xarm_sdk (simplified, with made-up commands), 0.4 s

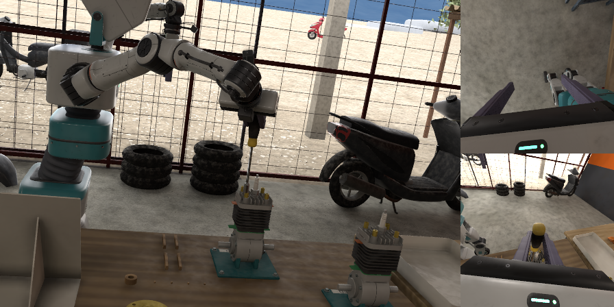R 503 -487 414, 36 80 -48, 92 -39 3, 29. L 323 299 416, 0 0 -100, 0 -100 0, 128. Base. Camera 190 -1718 638, 20 95 -24, 98 -17 14
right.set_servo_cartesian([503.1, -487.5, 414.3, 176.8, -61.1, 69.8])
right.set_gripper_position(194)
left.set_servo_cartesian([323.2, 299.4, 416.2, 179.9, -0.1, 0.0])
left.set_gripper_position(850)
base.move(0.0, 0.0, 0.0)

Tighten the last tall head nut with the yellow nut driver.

right.set_servo_cartesian([507.4, -489.3, 408.3, 180.3, -60.5, 68.0])
right.set_gripper_position(130)
left.set_servo_cartesian([323.7, 299.0, 416.4, 180.0, 0.0, 0.0])
base.move(0.2, 0.0, 0.0)
